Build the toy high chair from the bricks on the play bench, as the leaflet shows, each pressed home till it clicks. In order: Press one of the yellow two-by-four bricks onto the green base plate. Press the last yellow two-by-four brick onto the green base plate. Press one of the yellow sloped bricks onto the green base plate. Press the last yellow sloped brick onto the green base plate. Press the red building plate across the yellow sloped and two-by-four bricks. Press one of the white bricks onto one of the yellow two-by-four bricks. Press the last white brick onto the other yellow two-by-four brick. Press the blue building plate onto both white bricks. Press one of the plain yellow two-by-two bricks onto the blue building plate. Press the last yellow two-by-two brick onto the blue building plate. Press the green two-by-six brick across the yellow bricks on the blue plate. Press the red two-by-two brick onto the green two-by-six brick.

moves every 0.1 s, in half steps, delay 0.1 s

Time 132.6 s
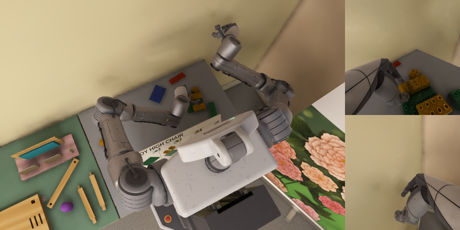C571 R567755444459573555580500560026t514521634i516580635m507547580r489543571e633764366 L535824386534594509524500403014t515471633i516431635m507452568r489454561e445744334

Lt504462485
L497524496499500502500t504462485
Lt504462485
L497522496t504462485
L497510496t504462485
L499498497t504462485
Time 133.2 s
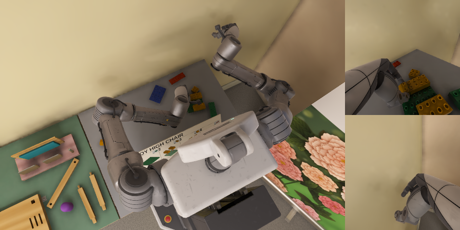C571 R567756444459573555580501560026t514521634i516580635m507547580r489543571e633765366 L535824386534594509524501403014t515472633i516431635m507452568r489454561e445744334

L499492497t504462485
L499488497t504462484
L500488496t504461484
L500492496t504461484
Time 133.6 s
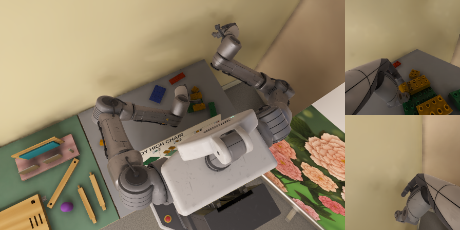C571 R567756444459573555580501560026t514521634i516580635m507547580r489543571e633765366 L535823386533594508524500403015t515472634i516431635m507452568r489454561e445744334

Lt504461484
Lt504461484
Lt504461484
L499498497t504461484
Lt504461484
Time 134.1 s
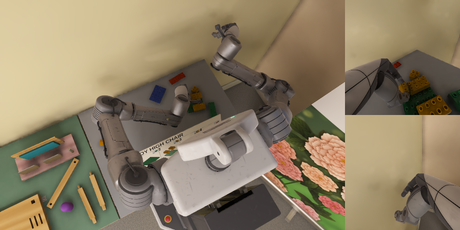C571 R567756444459573555580501560026t514521634i516580635m507547580r489543571e633764366 L535822386533594508524500403015t515472634i516431635m507452568r489454561e445743334

Lt504461484
Lt504461484
Lt504461484
Lt504461484
L499500497501502503500t504461484e504488509
L499502497499504506500t504461484e507484513
L500502500499504506500t504461484i507537482
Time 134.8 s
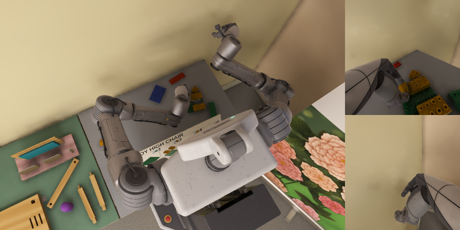C571 R567756444459573555580501560026t514521634i516580635m507547580r489543571e633764366 L535822386532594508524500403015t515472634i516431635m507452568r489454561e445742335

L501504498t504461484
Lt504461484
L497502496t505461484
Lt504461484
